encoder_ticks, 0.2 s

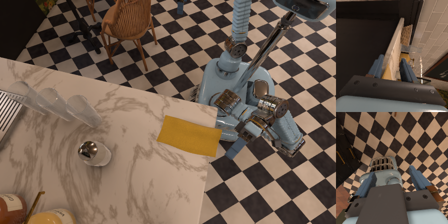R joints -21 8 2 74 -19 105 19, 424 -202 890, 0 0 -100, 0 -100 0, 94. L joints -27 -70 1 123 -91 88 -53, 90 548 953, 47 84 -26, 22 17 96, 46. Torso joints 235. Camera 275 695 1581, 9 -36 -93, -97 -25 0
1811,2140,2070,2894,1828,3240,2264,94,1741,1246,2061,3448,1015,3054,1439,46,235

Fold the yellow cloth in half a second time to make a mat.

1811,2140,2070,2896,1828,3239,2264,94,1730,1188,2051,3547,933,3021,1402,46,236
